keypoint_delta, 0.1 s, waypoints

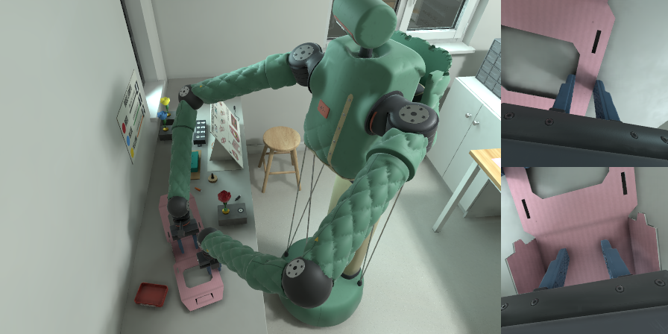R -274 1228 789, 13 94 -32, -93 0 -37, 50. L -159 1225 685, 0 100 -1, 93 0 36, 29. Base. Camera 1244, -1 69 72, 100 1 0

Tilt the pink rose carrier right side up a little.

R500504500500500500500500500 L496470508489500501507500507 B500500501
